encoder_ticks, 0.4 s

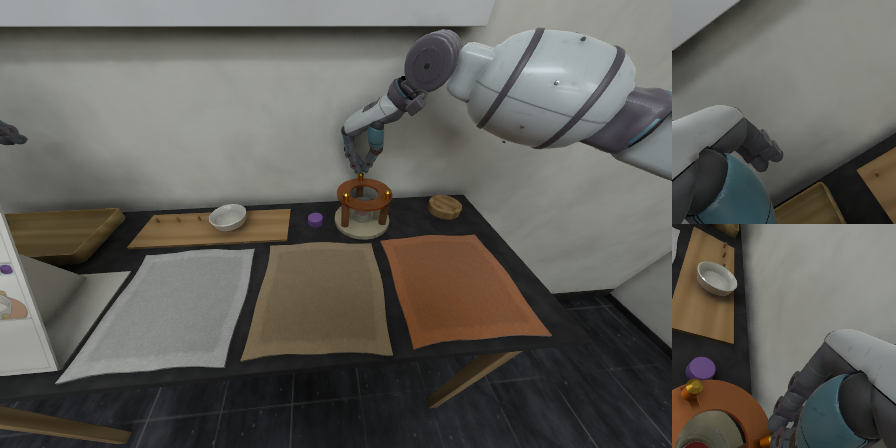R joints 127 49 -80 103 91 -64 -7, 781 -119 141, 9 -6 -99, 51 86 0, 0, tips 21 51 152, 30 65 155, 5 63 154. L joints 80 69 0 105 71 -101 15, 659 557 259, 0 0 -100, -100 0 0, 119, tips 21 13 152, 30 -130 154, 6 -130 154. Torso joints 278. Base. Head -5 42. Camera 261 -7 414, 74 -6 -67, -9 -100 0
3498,2605,1143,3223,3082,1323,1973,0,21,51,152,30,65,155,5,63,154,2953,2828,2045,3248,2854,894,2216,119,21,13,152,30,-130,154,6,-130,154,278,0,0,2048,1991,2526

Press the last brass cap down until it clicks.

3492,2607,1142,3228,3076,1327,1976,0,22,53,152,30,63,154,5,63,154,2953,2828,2045,3248,2853,894,2216,119,21,13,152,30,-130,154,6,-130,154,278,0,0,2048,1991,2526
